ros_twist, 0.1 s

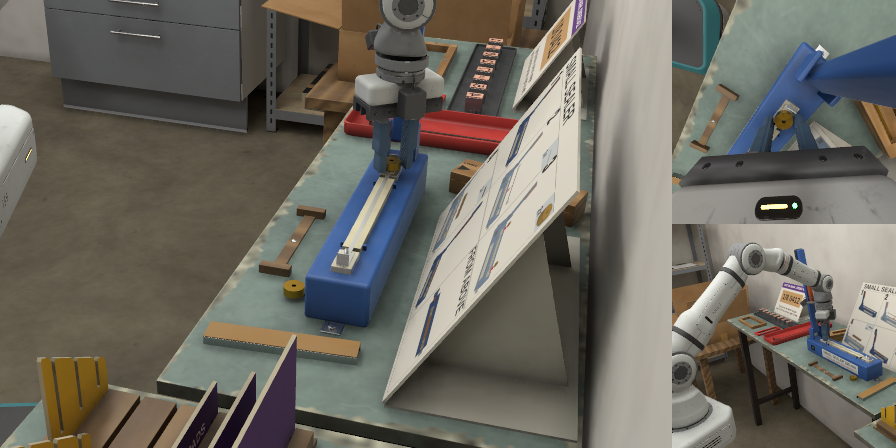R 706 -78 84, -1 0 -100, 94 35 -1, 30. Base. Camera 506 -1198 592, 10 88 -47, 100 -9 4

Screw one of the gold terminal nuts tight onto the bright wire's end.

twist: {linear: {x: -0.003, y: 0.001, z: 0.001}, angular: {x: -0.01, y: 0.03, z: -1.35}}
gripper: {position: 0.020}
cmd_vel: {linear: {x: 0.000, y: 0.000}, angular: {z: 0.00}}
